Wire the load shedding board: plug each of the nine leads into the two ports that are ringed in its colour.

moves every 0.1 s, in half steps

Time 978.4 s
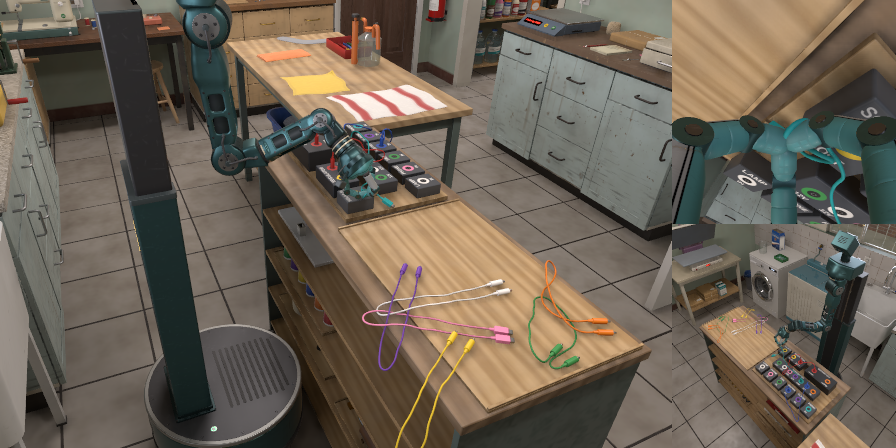C532 R525690576541591510447514583000t500495635i507504636m492505637e430661579

hold
hold
hold
R511474504497504497500
R524448510496506494500
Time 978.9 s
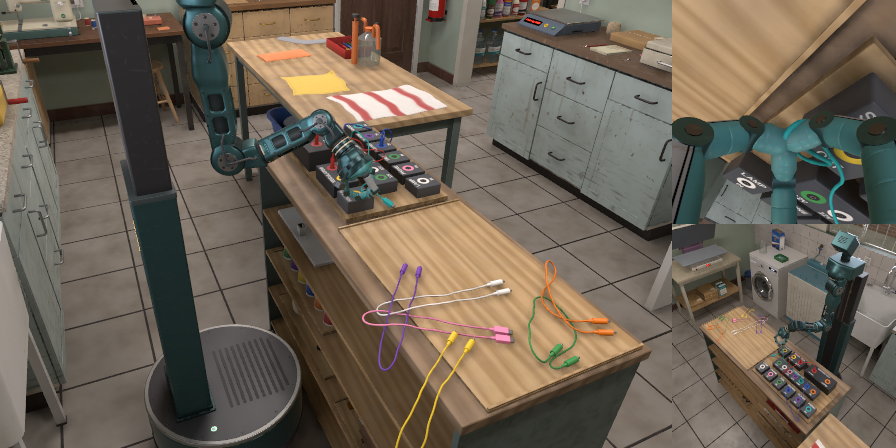C532 R526688576542590509448516584000t500495635i507504636m492505637e431661579

R530440510496506494500
R529444509496508494500
R533444509496508494500
R538446507493508495500
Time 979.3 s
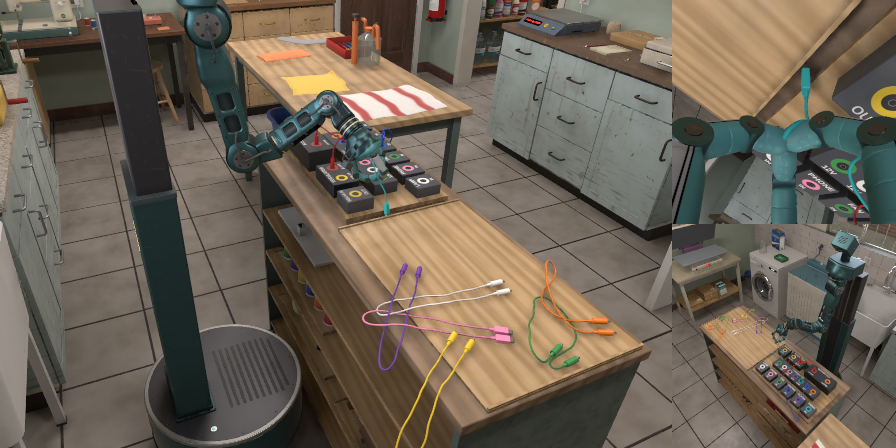C532 R532677578546589504453520586000t500495635i507504636m492505637e441660581

R544454502493508495500
R549462500495506496500
R557470497494508498500
R561478492492508499500
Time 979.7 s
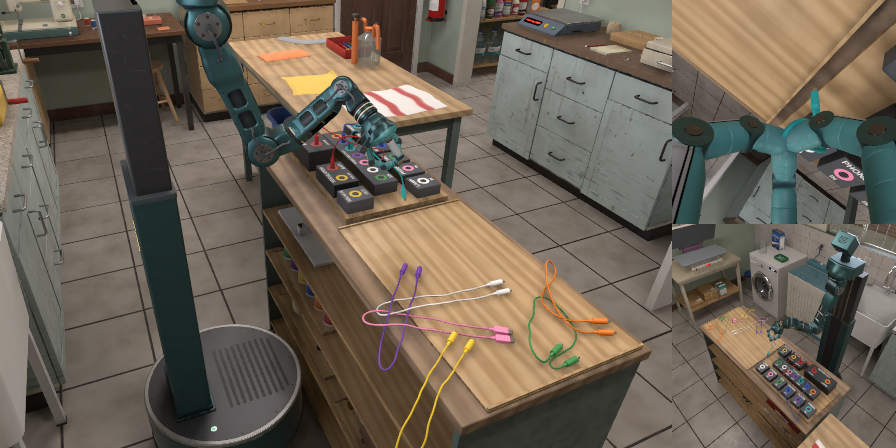C532 R544667578549587497459526588000t500495635i507504636m492505637e454656584

R562488486492508499500
R561498477494508498500
R549514470
R535530466
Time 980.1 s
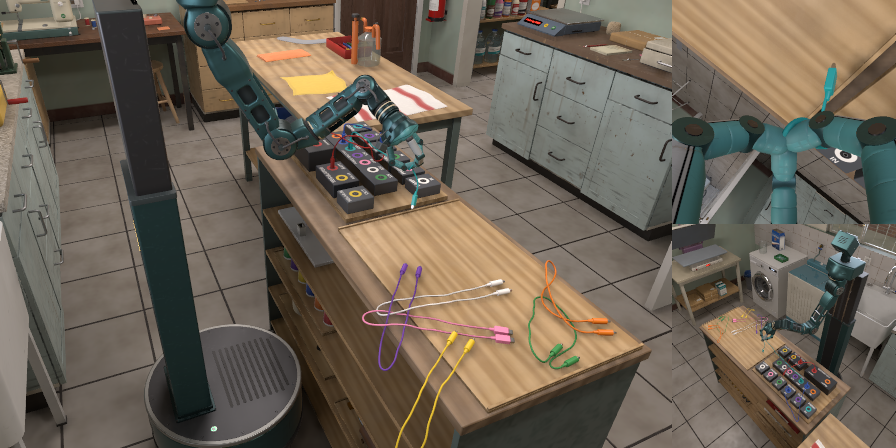C532 R557666574549587491464530588000t500496635i507504636m492505637e464652585

R510544470499500502500
R488554476
R477558482499500502500
R472556484501500503500
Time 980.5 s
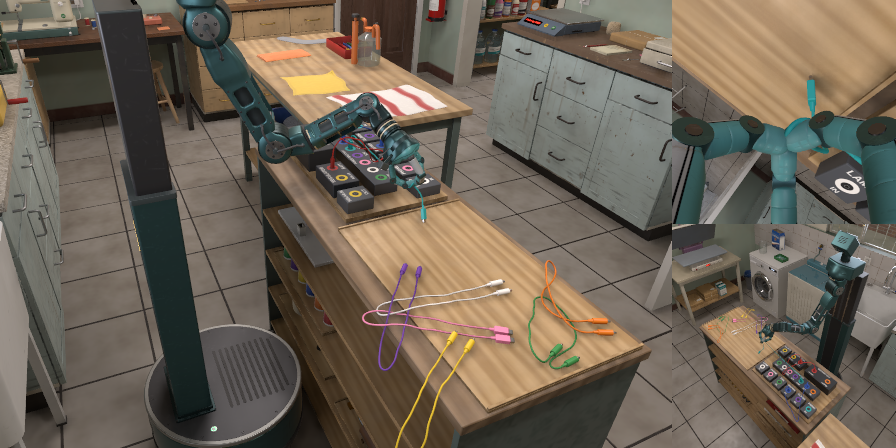C532 R556676569548587491463530588000t500496635i507504636m492505637e460654582

R468554483501500503500
R464556483500500504500
R463554485500500504500
R465554486500500504500
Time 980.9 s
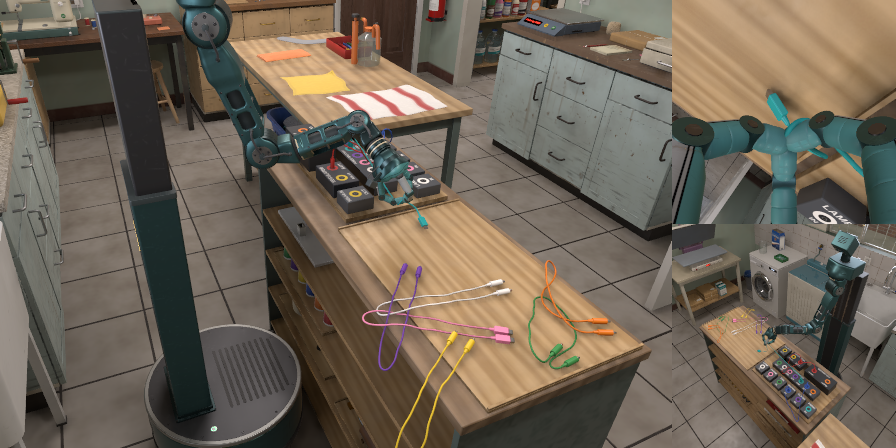C532 R548689566545589491463528589000t500496635i507504636m492505637e452657580

R464556488500500506500
R465554490502498507500
R478532491
hold
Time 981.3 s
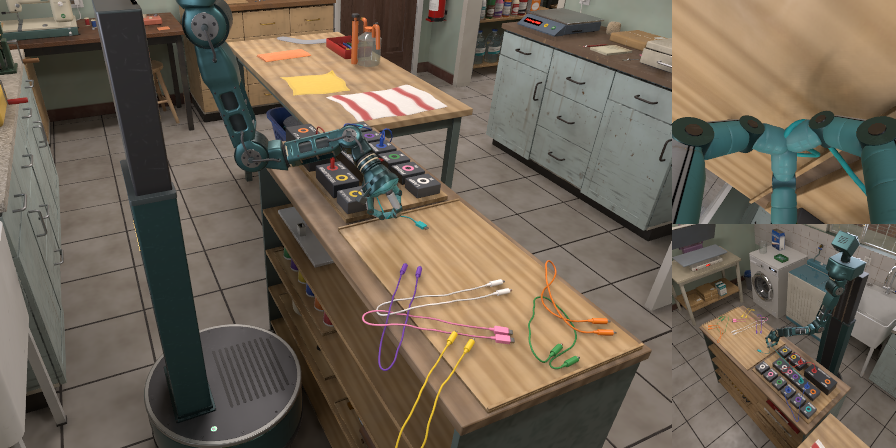C532 R542699565542590493461525589000t500496635i507504636m492505637e446659580

hold
R500502496
R499502497
R497508503
R494514509
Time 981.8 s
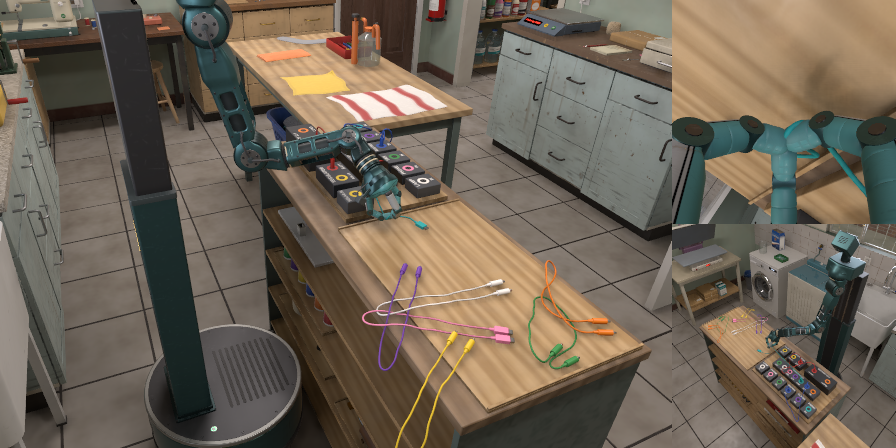C532 R542700565542591492461525589000t500496635i507504636m492505637e445659580

R495512507t500504495i490494491m511494490
Rt500491500i503501497m498501496
Rt500482501i512507500m489506499
Rt500481502i514508501m487507500
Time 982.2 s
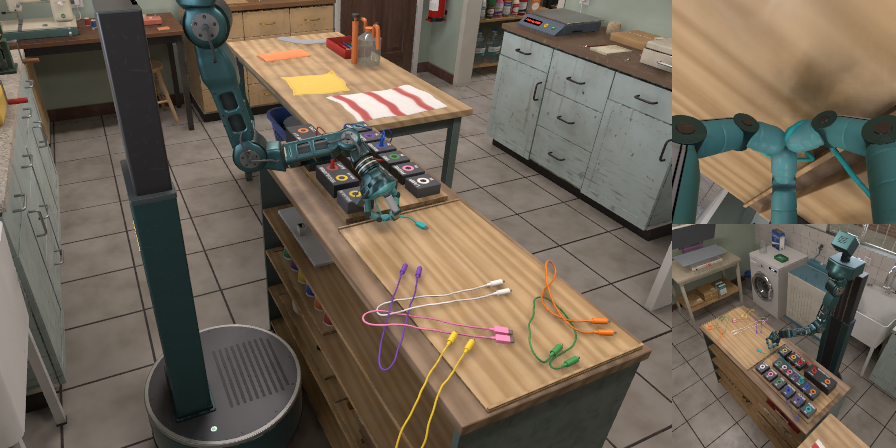C532 R541702566542591492461525589006t500488635i510506634m490506634e445659580

Rt500486502i514508502
Rt500495501i510506502
Rt500499500m498501501
R498498499t500501500
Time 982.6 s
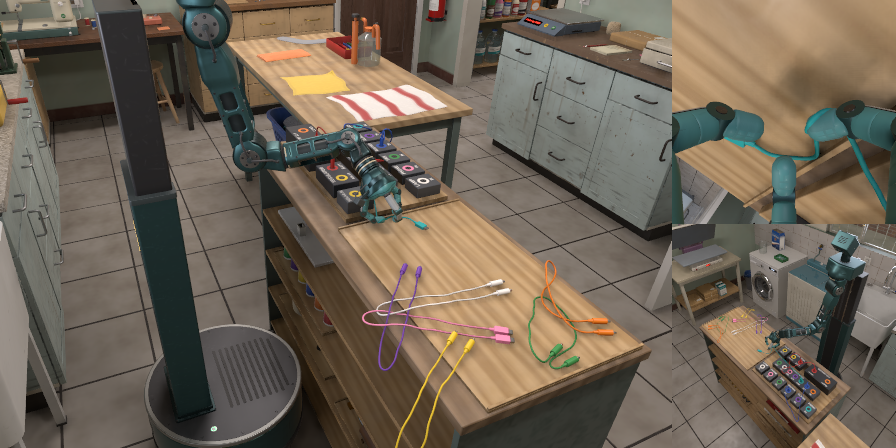C532 R541702566542591492461525589034t500475637i524514636m479512636e445659580

R501488498
R503476497t500501500i500500501
R513458494i499499500
R524442492i498499500
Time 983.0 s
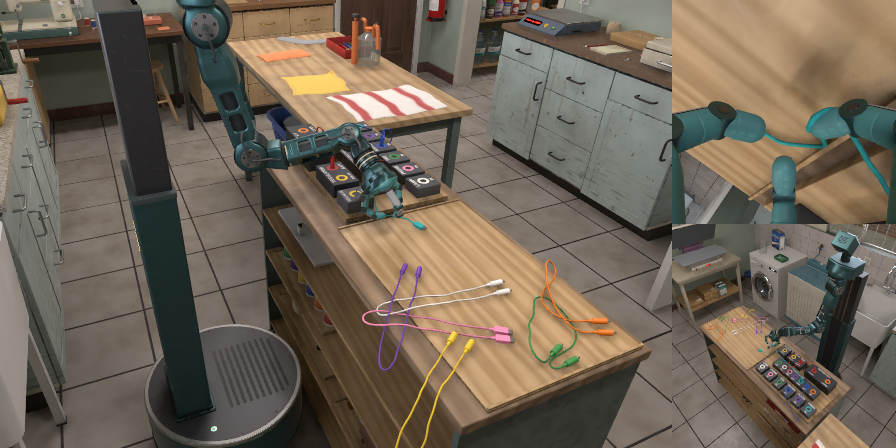C532 R542696565542591492461525589034t500476637i524514637m479512637e446659580

R533430492i497498500
R540424492
R542420493i497498499
R538426491i497498499
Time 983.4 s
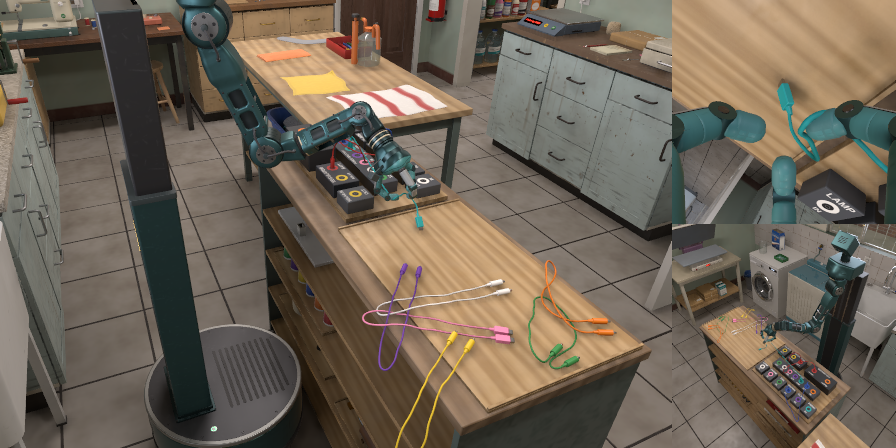C532 R550680564542591493461525589032t500477637i522513637m479512637e457655580

R524454493
R509484493i496498499
R501498492498500499500
Ri495497498
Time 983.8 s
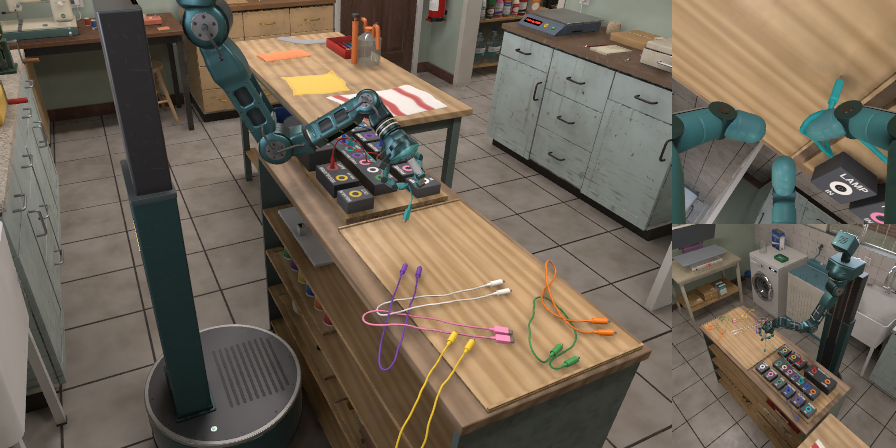C532 R553674564542591492461525589032t500477637i522513637m479512637e462653580

hold
hold
hold
Ri496498498
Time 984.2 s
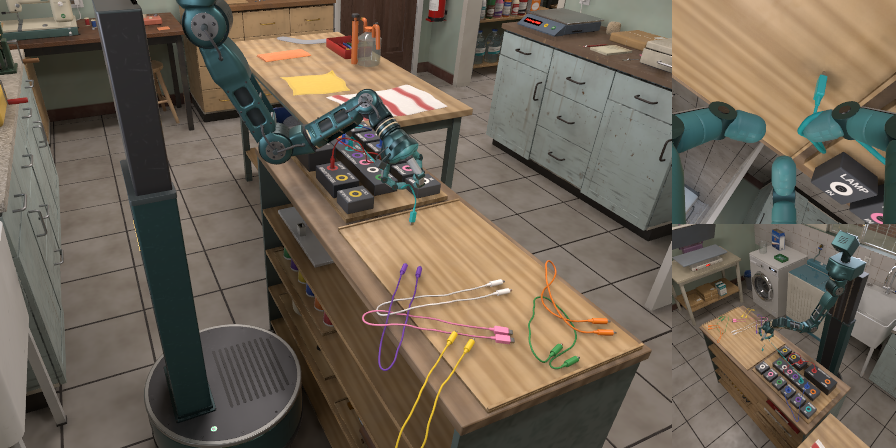C532 R553674564542591492462525589031t500477637i521512637m479512637e462653580

hold
Ri496498497
hold
R507504498499498502500
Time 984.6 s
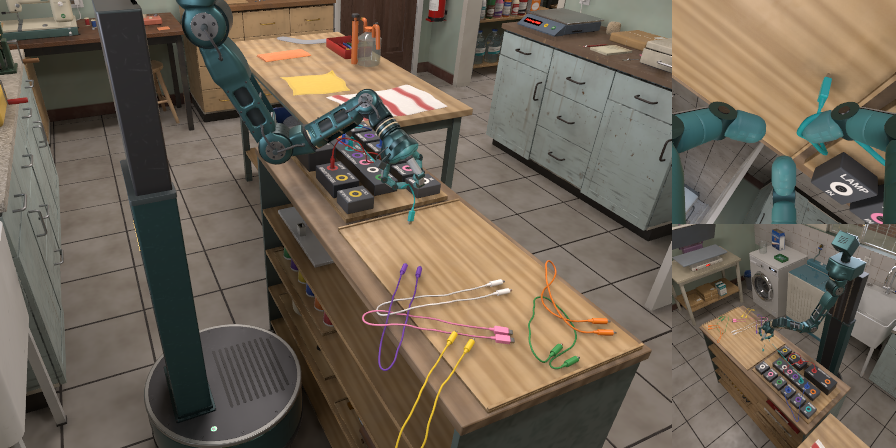C532 R553674564542591492462525589030t500477637i520512636m479512637e462653580

R523512513499494504500
R536520527498490506500
R542526536499490508500
R541532538499490508500i499499500
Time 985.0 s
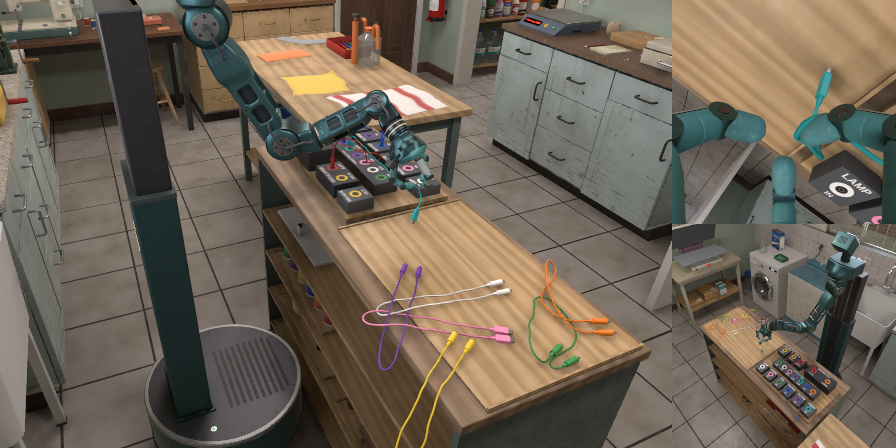C532 R559678569538592493456524587029t500477637i518510635m479512637e468650582

R537536538500488506500
R535540536500490506500i500500501
R532542532499490508500i501501501
R531544530499490508500i502501501
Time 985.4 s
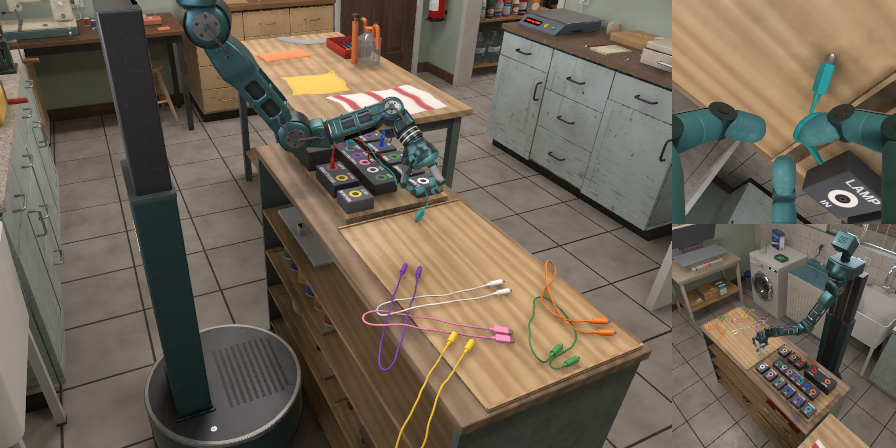C532 R567686577532594495448522583029t500477637i518510635m479512637e475646585

R530546527500490506500i502501501
R530548527500490506500i502501501
R528548526500490506500
R522542521500492506500t500496500i504502500m497502500
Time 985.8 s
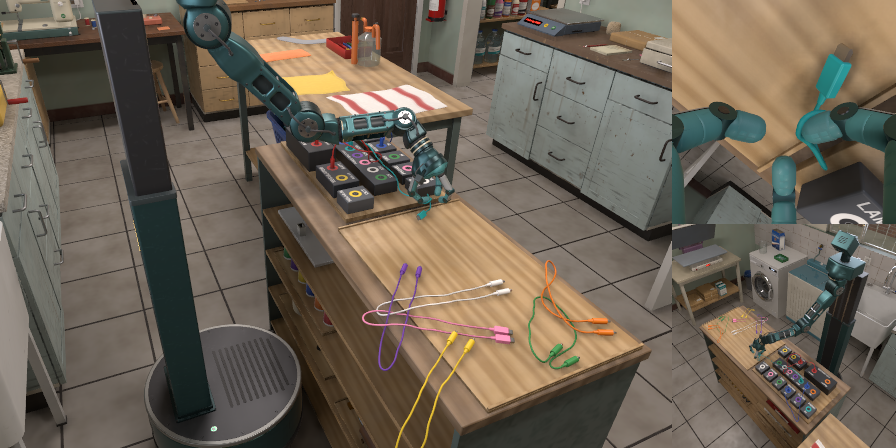C532 R574697583527596497441519579030t500477637i520511636m479512637e483639588

R511524511t500491500i508505500m492504500
R503508503500498500500t500488506i513507508m488507508
Rt500484514i514508514m486508514
Ri511506513m489506513
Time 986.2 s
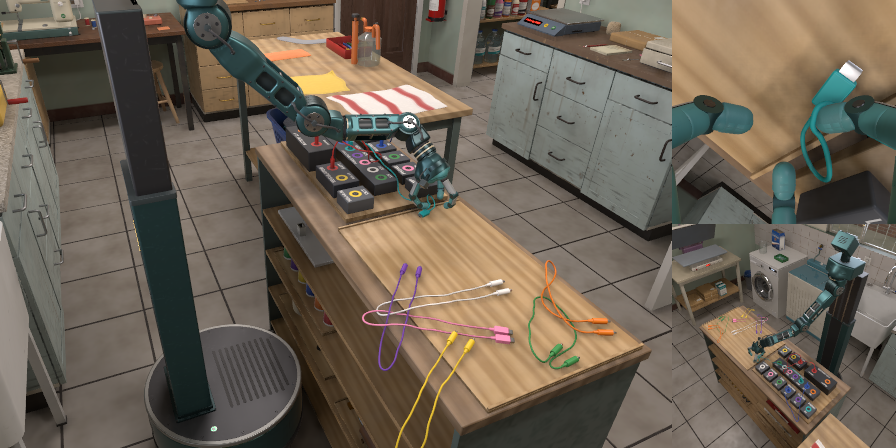C532 R575700584526597497439518577056t500464643i532518643m468518644e485636588

hold
Ri504502504
Rt500499501
Ri505503503
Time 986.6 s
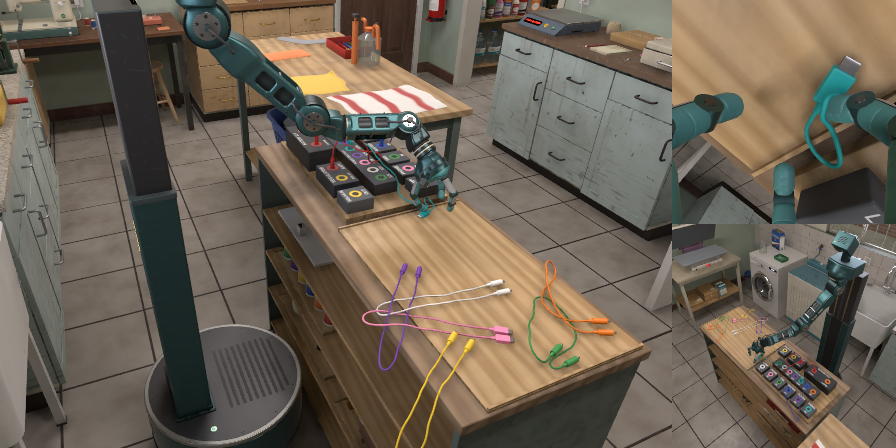C532 R575699584526596497439519577067t500458651i534520650m462522651e485636589

hold
R497504501i506503503
R493494506i506504502
R489478511i507504502
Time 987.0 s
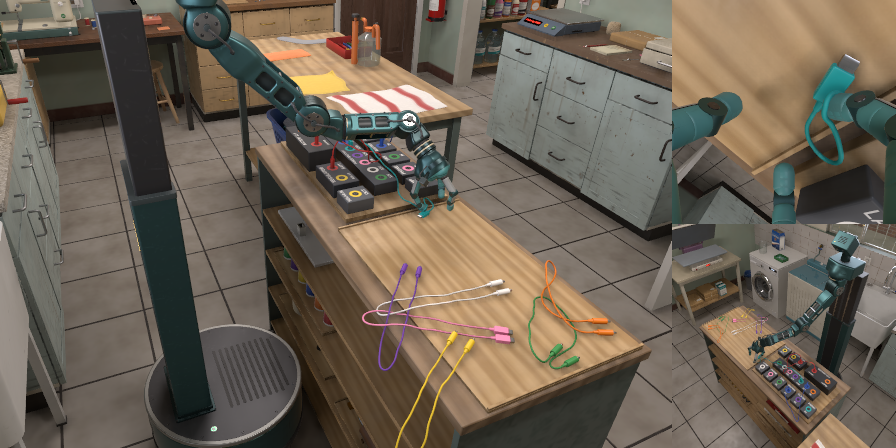C532 R575699585526597497439518577070t500457651i537522652m462522651e485637589

R489456511
R488438504i499499499
R486428492i497498498
R483426478
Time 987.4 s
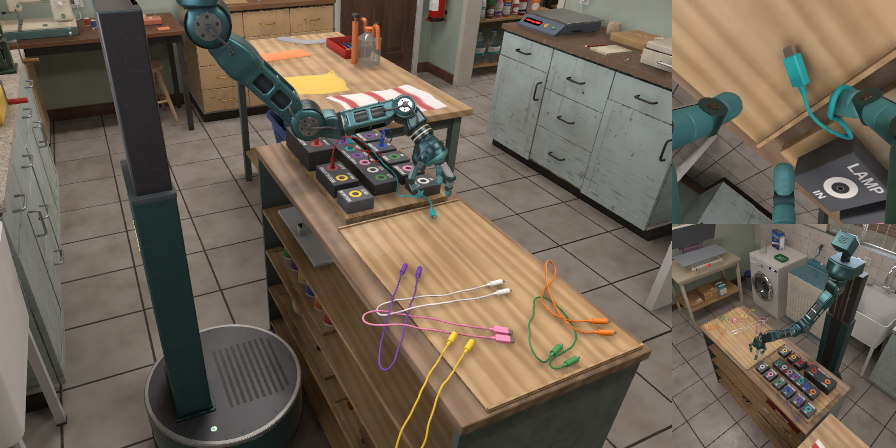C532 R572686586526596497439519577072t500457651i539523652m462522651e481640589

R482428469i498499499
R482440469
R490466483
R498490495
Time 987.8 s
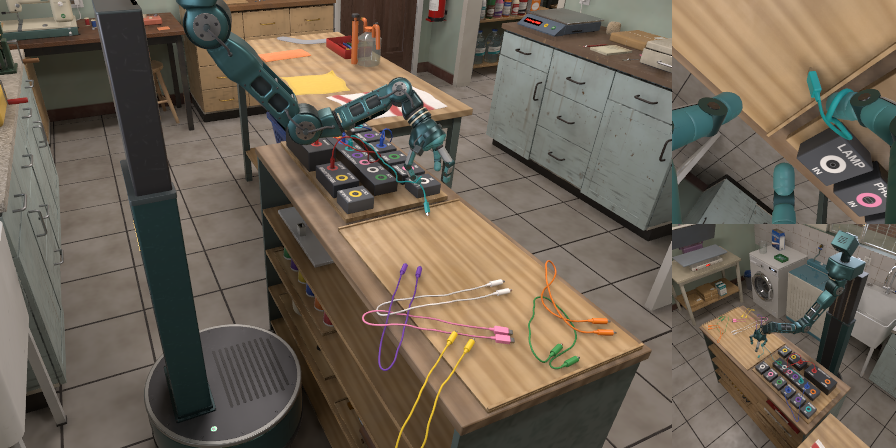C532 R569674580526596498439519577071t500457651i538522651m462522651e480641586

hold
hold
hold
R488486487
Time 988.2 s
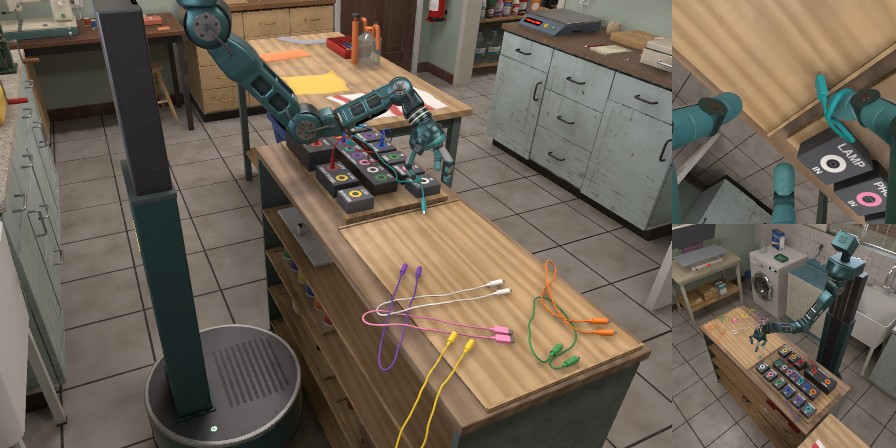C532 R569674580526597497439519577071t500457651i538522651m462522651e481641586

R477472476
R472472467
R473478466501500498500
R472490463
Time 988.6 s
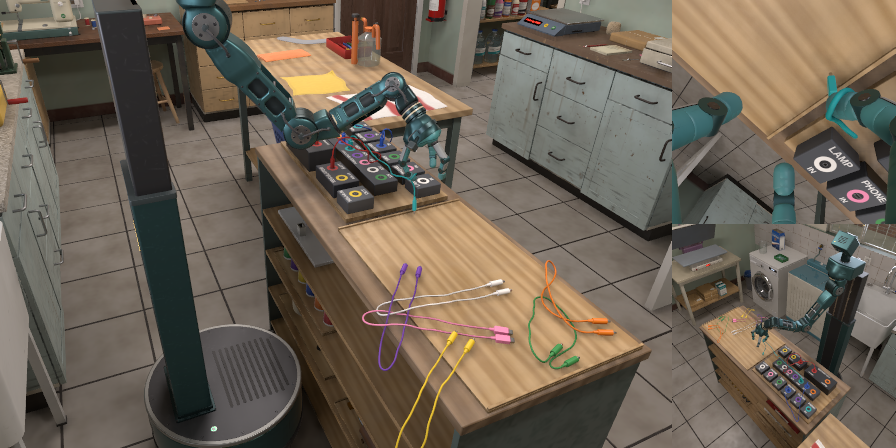C532 R564669575526596497439519577071t500457651i538522651m462522651e477644583

R474502462498500499500
R488522471498500499500
R503534486
R515540500
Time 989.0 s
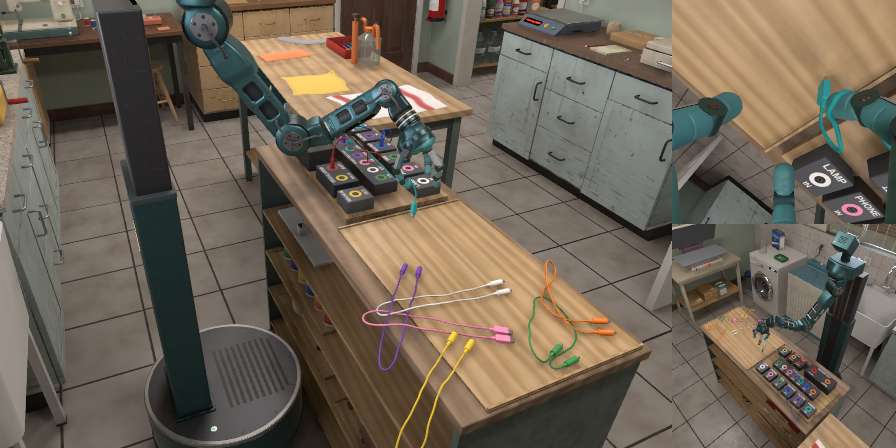C532 R560672568528596497440520577071t500457651i538522651m462522651e473647581

R524538510499500497500t500498501i501501501m498501501
R533534515i502501502m498501502
R534532518t500498501
R533530520t500497500i503502501m497502500
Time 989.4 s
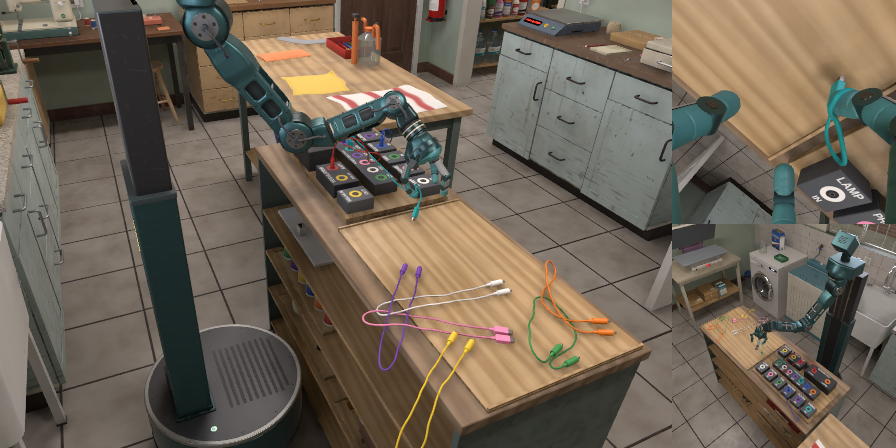C532 R567680571528596497440520577075t500455652i540523653m460523652e476645582

R535530520501500498500m498501500
R535532520t500495500i505503500m496502500
R532532521499498497500t500497500i503502500m498501500
R531534521499498497500t500495500i506503499m495503500
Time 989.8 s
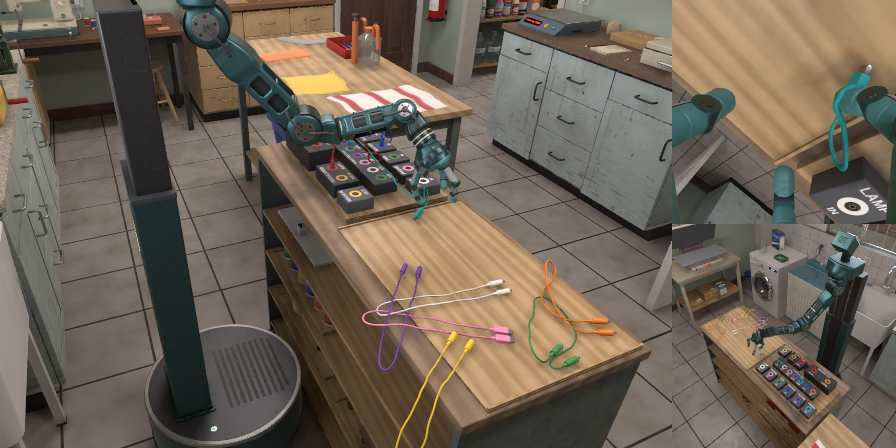C532 R574687576529596497440521577084t500450652i544526653m457525652e481641584

R529536518501500498500t500497500m497502500
R528530517t500495500i507504499m495503500
R524524516499500497500t500497500i504502500m498501500
R515514510t500492500i508504500m493504500
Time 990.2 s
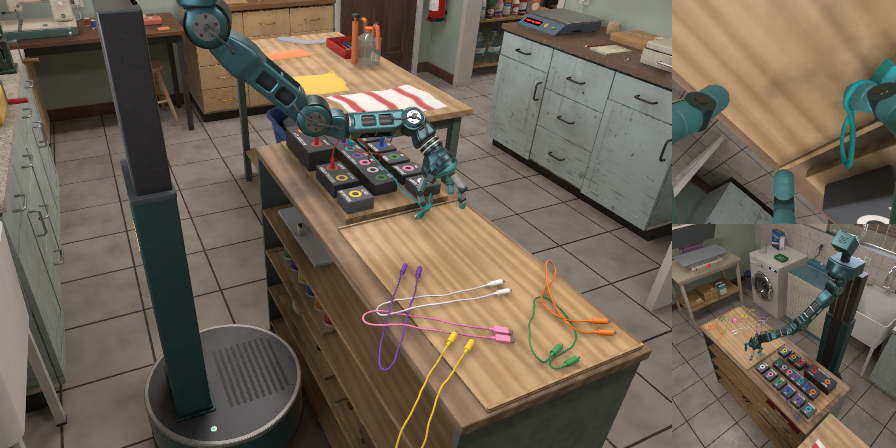C532 R580694579530595496440522577095t500446652i551529652m453527652e487635586

R505506504501500498500t500488500i512507499m490506500
Rt500485500i516509498m486508500
Ri514508498
Ri503502500
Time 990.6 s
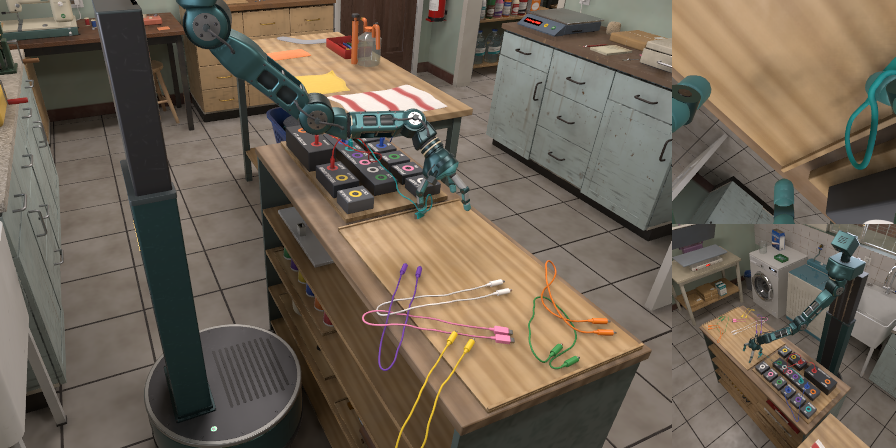C532 R581695580531595497440522577125t500431652i565538651m441534653e488634587

Ri497498501
Ri494496502
hold
hold
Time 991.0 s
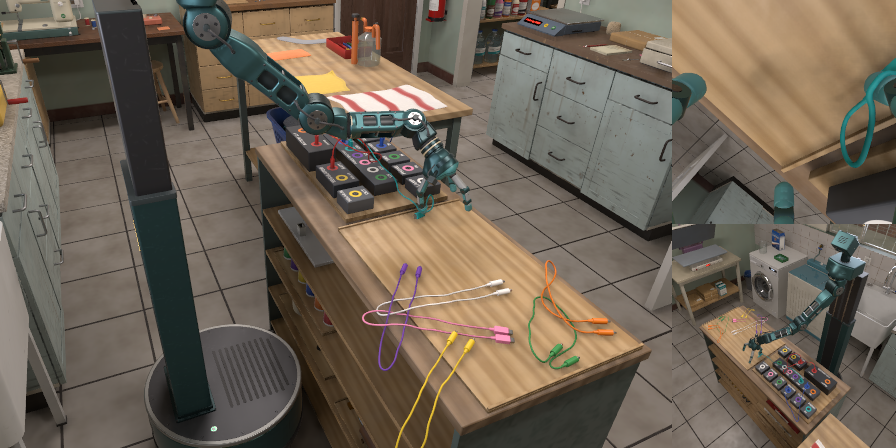C532 R581695580531595497440522577125t500429652i562536652m439535653e488634587

R498496499
R497488503
R493476506
R489458506
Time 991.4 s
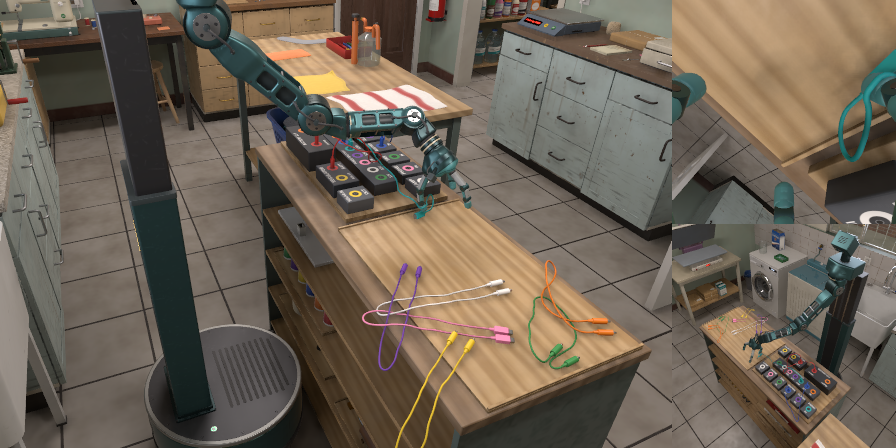C532 R580692580531595497440522577125t500429652i561535653m439535653e487635587

R486442503
R482430497
R478424491
R472428483
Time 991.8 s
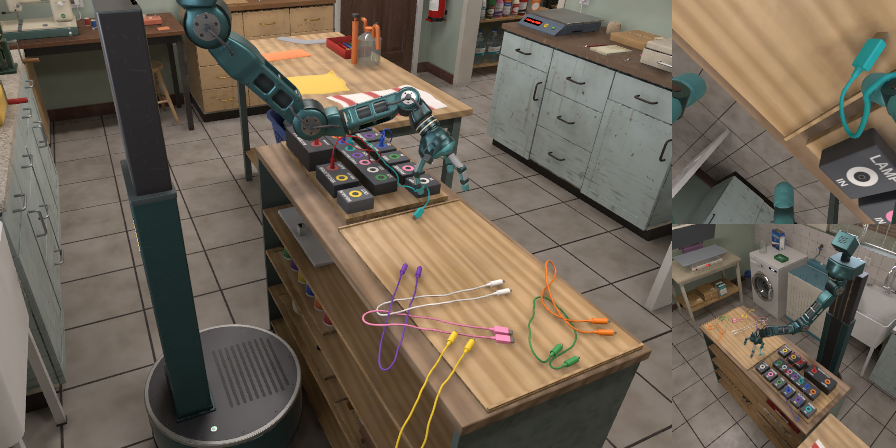C532 R576677580531595497440522577125t500429652i561535653m439535653e483638586

R471434480
R481462488
hold
hold
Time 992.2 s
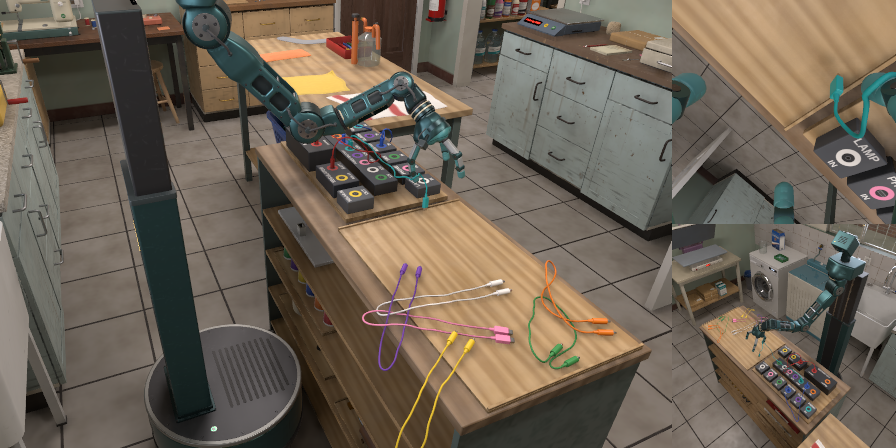C532 R572668577531595497440522577125t500429652i561535653m439535653e482640585

hold
hold
hold
hold
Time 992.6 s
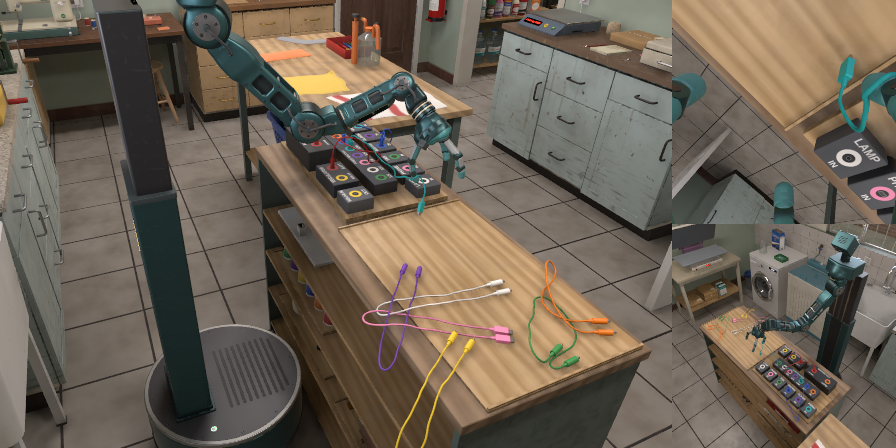C532 R572668578531595497440522577125t500429652i561535653m439535653e482640585

hold
hold
hold
hold
